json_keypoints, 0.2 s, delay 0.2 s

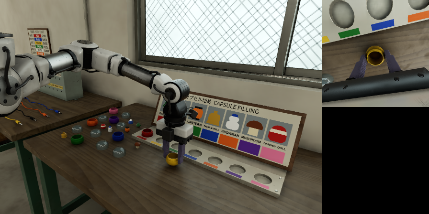R 638 -195 35, 0 0 -100, 2 -100 0, 45. Base. Camera 137 -526 416, 75 58 -33, 62 -79 2
{"arm": {"points": [637.5, -195.2, 154.6, 637.3, -162.7, 34.6, 638.7, -228.0, 34.7]}, "base": [0.0, 0.0, 0.000]}

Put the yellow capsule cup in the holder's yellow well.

{"arm": {"points": [669.0, -154.8, 194.4, 668.7, -124.2, 74.3, 670.1, -185.9, 74.5]}, "base": [-0.2, 0.2, 0.000]}
